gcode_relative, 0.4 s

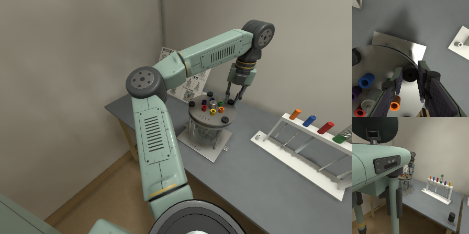R 742 -25 1007, 0 0 -100, -3 -100 0, 25. Base. Head 22 45. Camera 232 30 1352, 66 26 -70, 37 -93 0

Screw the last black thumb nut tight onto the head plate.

G91 G1 X0.1 Y-0.5 Z-0.1 A0.0 B0.1 C-47.8 S15.4
